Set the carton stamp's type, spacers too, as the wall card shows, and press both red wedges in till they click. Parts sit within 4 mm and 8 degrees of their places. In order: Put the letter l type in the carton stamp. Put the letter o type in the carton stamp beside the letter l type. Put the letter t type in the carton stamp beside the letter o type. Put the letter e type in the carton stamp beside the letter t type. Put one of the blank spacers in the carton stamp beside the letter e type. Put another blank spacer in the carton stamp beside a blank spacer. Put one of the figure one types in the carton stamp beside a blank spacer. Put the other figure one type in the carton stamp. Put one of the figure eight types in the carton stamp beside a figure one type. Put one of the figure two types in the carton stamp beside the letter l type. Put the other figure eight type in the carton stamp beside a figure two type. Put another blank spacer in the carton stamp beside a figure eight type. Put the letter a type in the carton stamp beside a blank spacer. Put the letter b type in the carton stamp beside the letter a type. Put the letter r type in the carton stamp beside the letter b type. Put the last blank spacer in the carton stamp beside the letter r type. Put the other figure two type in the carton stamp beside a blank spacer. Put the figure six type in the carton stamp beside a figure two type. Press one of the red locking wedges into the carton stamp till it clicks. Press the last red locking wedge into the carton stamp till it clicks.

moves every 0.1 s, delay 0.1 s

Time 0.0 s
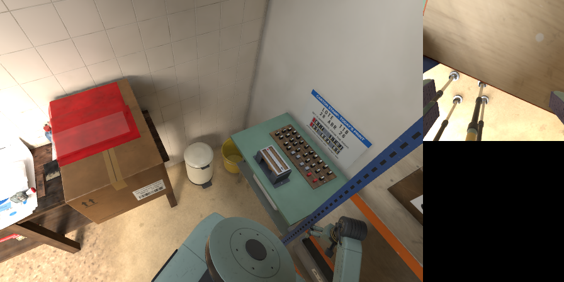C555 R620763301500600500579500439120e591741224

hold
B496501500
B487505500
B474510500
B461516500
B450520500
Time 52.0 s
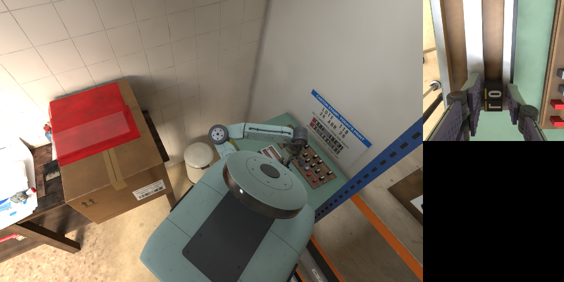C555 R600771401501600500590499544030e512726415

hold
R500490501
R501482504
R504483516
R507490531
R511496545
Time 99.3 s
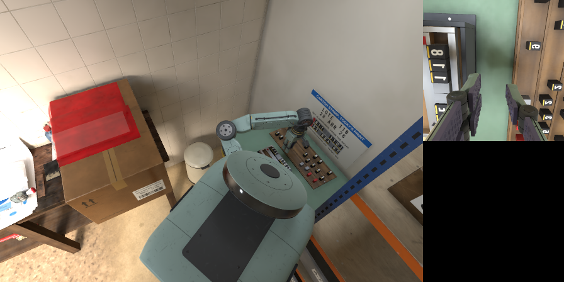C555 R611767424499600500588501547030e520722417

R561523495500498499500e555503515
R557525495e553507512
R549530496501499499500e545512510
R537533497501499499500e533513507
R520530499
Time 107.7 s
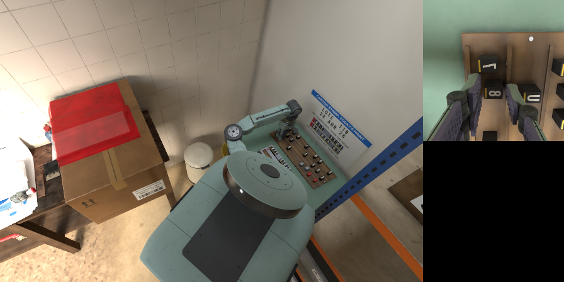C555 R612792463500600500590500543030e530742426

hold
hold
hold
hold
R500498500
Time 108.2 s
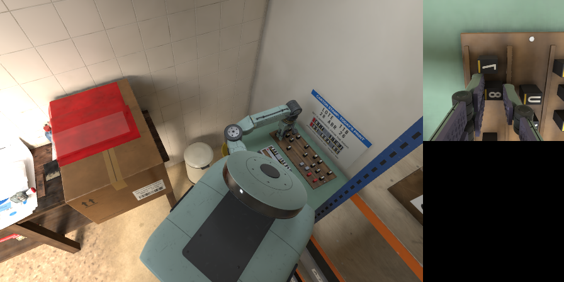C555 R612793463500600500590500543022e530742426

R500489500
R500477499
R497466492e498481496
R495459483e492477493
R490461470500500499500e483479490
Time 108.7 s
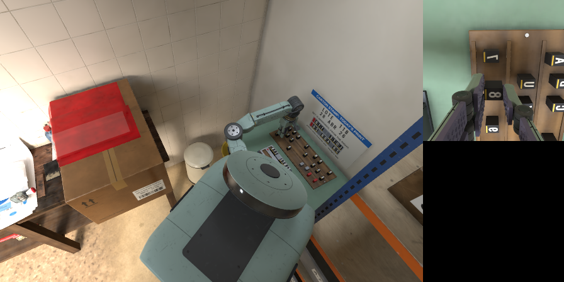C555 R611782461500600500590500543022e530738426

R486465459
R483468452500499499500
R483470450
R483476449e477488486
R483482447499500499500e476488484
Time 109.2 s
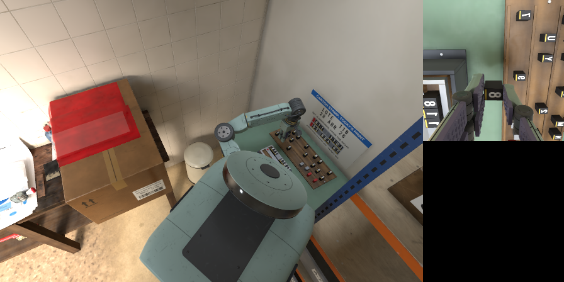C555 R603764438502600502590497544022e518729419

R482490445499499499500e475492484
R481496444499499499500e476498485
R481500444e478498485
R482502446499500499500
R485505455
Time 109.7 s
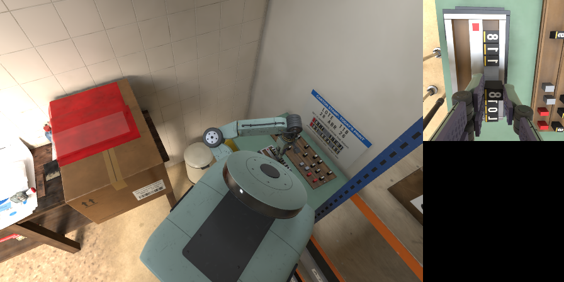C555 R594760409504600503589495545022e505725410

R489509465499499500500
R494513480
R498514493499500500500
R500510499
hold
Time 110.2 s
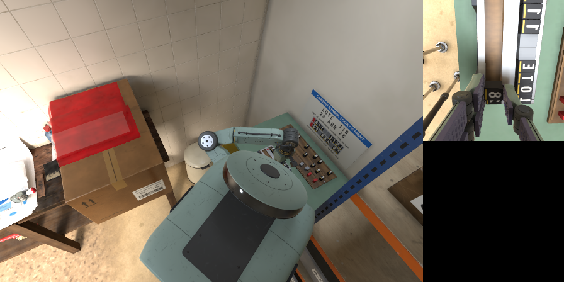C555 R590766397505600503589495545022e500726407

hold
hold
R501501500
R501502499
R501504499
R501505499
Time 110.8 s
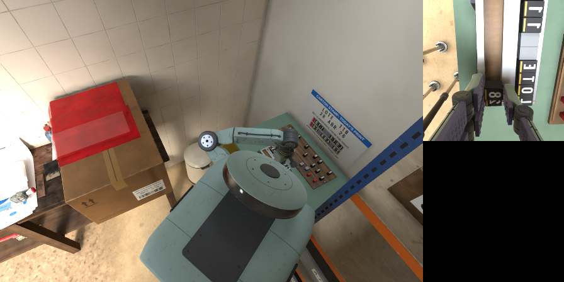C555 R590767397505600503589495545022e500727407

R500505500
R500506500
R500506500499500501500
R501505500498500503500
R502503500498500503500
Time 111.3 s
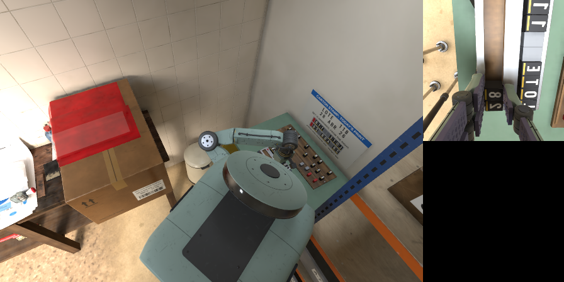C555 R590770397504600502589495545022e500728408

R502502499499500503510
R501501499500500501508
R501500499500500500500
R500500500
hold
